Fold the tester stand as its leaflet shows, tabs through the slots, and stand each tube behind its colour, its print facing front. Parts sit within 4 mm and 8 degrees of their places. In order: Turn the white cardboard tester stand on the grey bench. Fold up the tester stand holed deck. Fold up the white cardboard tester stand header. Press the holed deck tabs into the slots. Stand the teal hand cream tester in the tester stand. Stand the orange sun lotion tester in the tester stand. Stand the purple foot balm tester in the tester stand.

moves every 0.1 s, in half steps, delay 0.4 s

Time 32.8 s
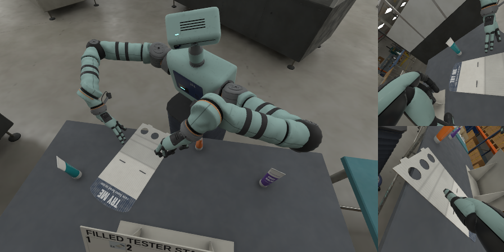C556 R416675356482598492575508434023t547587563i522618585m504629586e391623444 L490626308498600499592502540029t513489591i513432592m505464562e584602312

L454542588
L461540591498498504500
L461540591
L462540593499498503500
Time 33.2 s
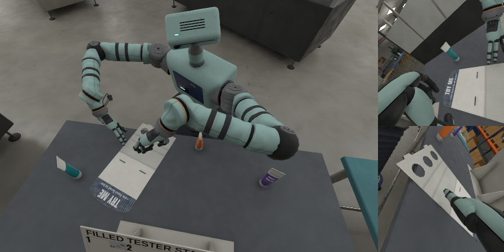C556 R416677357482598492575509435023t547587563i522618585m504629586e390625445 L471636317497600498591504541029t513490591i513432592m505464562e565602306

L463538592
L463540592499500503500
R503496501 L463542592499500503500
L464542589500498504500
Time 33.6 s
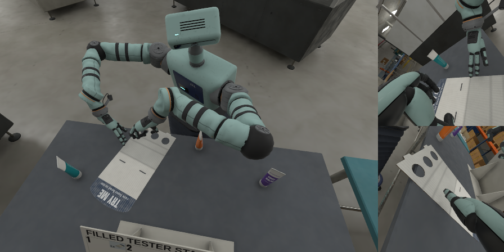C556 R416677357482598492575509435023t547587563i522618585m504629586e390625445 L462645337494600497591507542029t513490591i513432592m505464562e547600306

L466546588
L469552581499500503500
L472560572499500503500
L479564553
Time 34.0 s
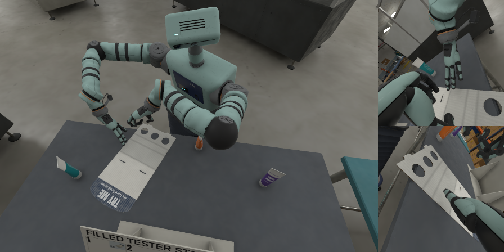C556 R416677357482598492575509435023t547587563i522618585m504629586e390625444 L453655357493600496590508542029t513490591i513432592m505464562e524598312

L491562527
L500544507
L504518500
L504502500
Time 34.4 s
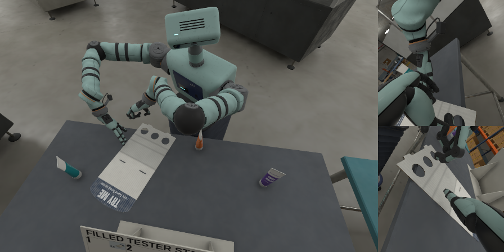C556 R416677357482598492575508435023t547587563i522618585m504629586e390625444 L445667375491600495590510543029t513490591i513432592m505464562e504601325

hold
hold
hold
hold
